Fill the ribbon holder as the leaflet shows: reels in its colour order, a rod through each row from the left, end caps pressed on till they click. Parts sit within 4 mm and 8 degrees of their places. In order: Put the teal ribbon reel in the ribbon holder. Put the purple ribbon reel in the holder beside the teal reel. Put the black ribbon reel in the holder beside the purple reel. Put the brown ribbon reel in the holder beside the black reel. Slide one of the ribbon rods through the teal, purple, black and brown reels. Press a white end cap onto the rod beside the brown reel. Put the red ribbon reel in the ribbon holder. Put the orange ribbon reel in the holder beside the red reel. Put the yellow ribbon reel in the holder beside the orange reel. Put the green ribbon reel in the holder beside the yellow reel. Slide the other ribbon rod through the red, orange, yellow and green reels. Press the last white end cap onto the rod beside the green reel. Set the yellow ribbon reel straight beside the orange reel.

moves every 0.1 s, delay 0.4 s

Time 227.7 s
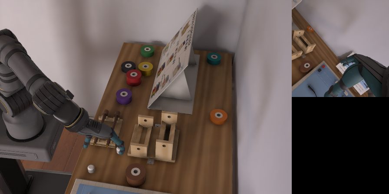C545 R472688387500600500599500489081t513490603i518589604m503590605e396648446

hold
R500498500
R500492500e500492500
R501483500e500483500
R501475499e501476499
R501470499e501475499
R500471499e500475500
R500473500e500475500
R500475500e500475500
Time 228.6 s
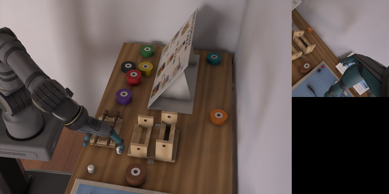C545 R472685387500600500599500489081t513490603i518589604m503590605e396646447

R501475500e500476500
R501476500e500476500
R501477500e500476500
R500479500e500476500
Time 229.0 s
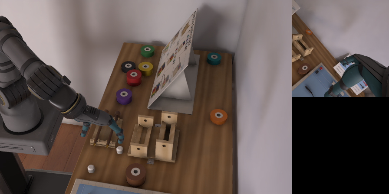C545 R472674386500600500599500489081t513490603i518589604m503590605e396637446

R500485500e499478501
hold
hold
hold
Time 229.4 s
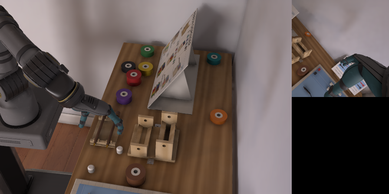C545 R472665387500600500599500489081t513490603i518589604m503590605e396628446

hold
hold
hold
B502504499
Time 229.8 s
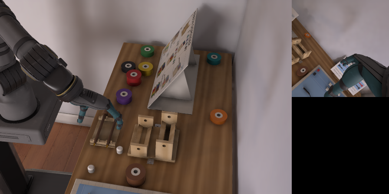C545 R472662387500600500599500489081t513490603i518589604m503590605e396622447

B506512498
B512522497
B517532496
B522541495
B526548494
